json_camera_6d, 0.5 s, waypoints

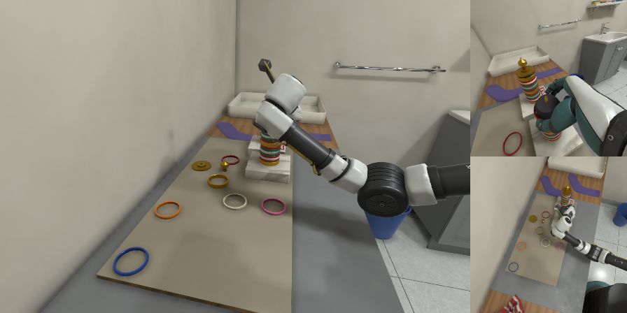R 121 -120 760, -36 36 86, 81 -34 48, 63, tips 16 8 124, 24 85 126, 6 87 125, -10 41 63, -21 40 56. Base. Camera 438, 2 -89 -45
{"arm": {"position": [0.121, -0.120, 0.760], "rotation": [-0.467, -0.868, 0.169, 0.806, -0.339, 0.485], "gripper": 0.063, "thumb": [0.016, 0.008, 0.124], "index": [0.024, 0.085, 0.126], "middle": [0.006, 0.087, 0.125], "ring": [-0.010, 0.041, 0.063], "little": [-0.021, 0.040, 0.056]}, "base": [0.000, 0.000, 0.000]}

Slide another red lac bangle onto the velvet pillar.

{"arm": {"position": [0.121, -0.102, 0.770], "rotation": [-0.467, -0.868, 0.169, 0.806, -0.340, 0.485], "gripper": 0.070, "thumb": [0.016, 0.003, 0.124], "index": [0.024, 0.090, 0.126], "middle": [0.006, 0.091, 0.125], "ring": [-0.010, 0.041, 0.063], "little": [-0.021, 0.040, 0.056]}, "base": [0.000, 0.000, 0.000]}
